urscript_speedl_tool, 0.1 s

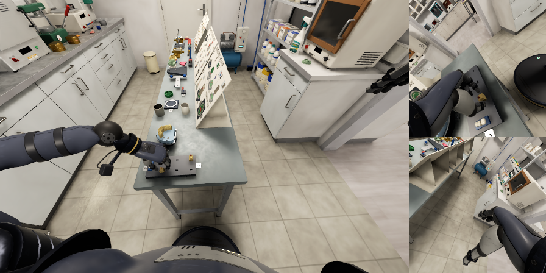R 411 181 248, 0 100 0, 10 0 99, 96, tips 15 -12 123, 21 106 124, 4 106 125, -13 107 122, -28 104 102. L -170 488 248, 0 100 0, -100 0 -6, 13, tips 15 -27 124, 15 -67 126, 6 -43 74, -10 -40 66, -21 -39 60. Base. Head 6 50. Camera 529, 0 77 64, 100 0 0

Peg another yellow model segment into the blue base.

speedl(in_tool([0.000, 0.000, 0.000, 0.00, 0.00, 0.00]), a=5) # right
rq_move(0) # right
set_thumb([0.000, 0.000, 0.000]) # right
set_index([0.000, 0.000, 0.000]) # right
set_middle([0.000, 0.000, 0.000]) # right
set_ring([0.000, 0.000, 0.000]) # right
set_little([0.000, 0.000, 0.000]) # right
speedl(in_tool([-0.003, -0.001, 0.021, 0.00, 0.00, 0.00]), a=5) # left
rq_move(244) # left
set_thumb([0.000, -0.009, 0.000]) # left
set_index([0.001, 0.011, 0.001]) # left
set_middle([0.000, 0.000, 0.000]) # left
set_ring([0.000, 0.000, 0.000]) # left
set_little([0.000, 0.000, 0.000]) # left
set_base([0.000, 0.000, 0.00])
set_head([0.00, 0.00])
